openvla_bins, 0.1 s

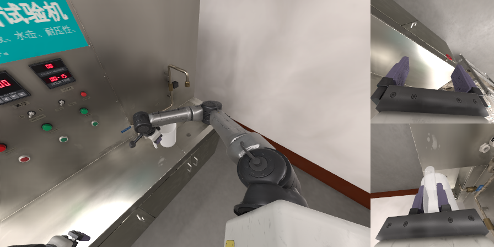R -158 86 679, 16 52 84, -77 -46 43, 22. L -361 422 386, 0 68 73, -32 69 -65, 94. Base. Head -72 47. Camera 1641, 0 -68 -73

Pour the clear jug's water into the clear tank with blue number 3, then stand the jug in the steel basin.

128 128 128 128 128 128 0 128 128 128 128 128 128 255 119 107 128 128 128
